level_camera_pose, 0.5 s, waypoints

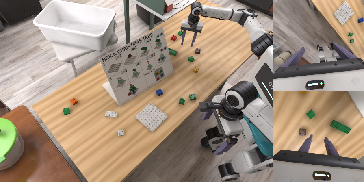R 343 947 1064, 0 100 0, -96 0 28, 54. L 280 712 307, 0 100 0, -13 0 99, 128. Base. Camera 1001, 0 82 58, 100 0 0
R586737516500600500404500528054 L570678327500600500487500599128 B500500500

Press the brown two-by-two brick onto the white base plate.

R600737510500600500403500524054
